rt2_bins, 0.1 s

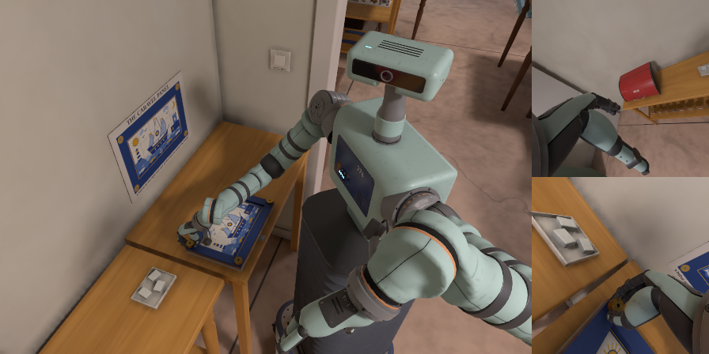R 511 -200 44, -1 0 -100, 86 -52 -1, 16, tips 11 24 104, 19 53 105, 4 54 105. L 378 415 575, 0 0 -100, -100 0 0, 81, tips 13 10 103, 18 -89 104, 3 -90 105. Base. Camera 511 600 1092, -23 -68 -70, -95 31 0

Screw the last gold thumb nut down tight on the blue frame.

0 128 128 128 127 129 96 250 128 128 128 128 128 128 128 128 128 128 128 128 128 128 128 0 128 128 128 128 128 128 128 128 128 128 128 128
